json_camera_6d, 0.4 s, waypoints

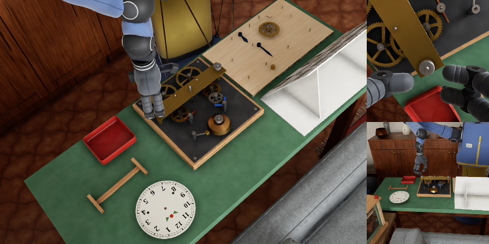R -84 -56 1195, 9 53 84, 11 84 -54, 33, tips 0 -29 159, 15 27 160, -15 27 160. Camera 1929, -10 -53 -84
{"arm": {"position": [-0.084, -0.056, 1.195], "rotation": [0.989, -0.147, -0.018, 0.115, 0.837, -0.535], "gripper": 0.033, "thumb": [0.000, -0.029, 0.159], "index": [0.015, 0.027, 0.160], "middle": [-0.015, 0.027, 0.160]}}

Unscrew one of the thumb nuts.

{"arm": {"position": [-0.080, -0.031, 1.235], "rotation": [0.995, -0.068, -0.068, 0.022, 0.846, -0.533], "gripper": 0.033, "thumb": [0.000, -0.028, 0.159], "index": [0.015, 0.026, 0.160], "middle": [-0.015, 0.027, 0.160]}}
